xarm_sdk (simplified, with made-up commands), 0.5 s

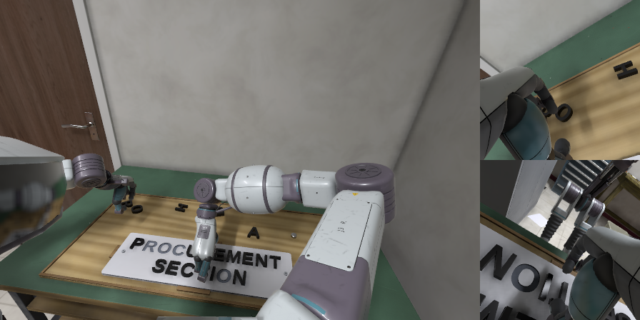R 504 -135 44, 0 0 -100, -98 18 0, 29, tips 25 24 133, 25 92 135, 9 54 84. L 723 206 115, 0 0 -100, -100 -1 0, 28, tips 24 -24 134, 25 -92 135, 9 -54 93. Base. Camera 28 -204 689, 89 -4 -46, -2 -100 5
right.set_servo_cartesian([503.9, -134.9, 44.3, -179.9, 0.2, -100.4])
right.set_gripper_position(204)
right.move_thumb(24.6, 24.0, 133.2)
right.move_index(25.3, 91.9, 134.5)
right.move_middle(8.7, 54.1, 84.4)
left.set_servo_cartesian([723.1, 205.8, 115.4, 179.8, -0.2, -89.4])
left.set_gripper_position(202)
left.move_thumb(24.4, -24.3, 133.7)
left.move_index(24.7, -91.7, 135.5)
left.move_middle(8.7, -54.3, 93.0)
base.move(0.0, 0.0, 0.0)

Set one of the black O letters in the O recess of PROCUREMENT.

right.set_servo_cartesian([504.6, -270.6, 56.8, -179.8, -0.1, -110.3])
right.move_thumb(24.7, 23.8, 133.2)
right.move_index(24.5, 92.2, 134.5)
right.move_middle(8.7, 54.6, 92.7)
left.set_servo_cartesian([722.9, 204.6, 115.7, 179.8, -0.1, -89.4])
left.set_gripper_position(205)
left.move_thumb(24.4, -24.1, 133.7)
left.move_index(24.5, -91.3, 135.4)
left.move_middle(8.7, -54.3, 92.8)
base.move(-0.1, -0.1, 0.0)
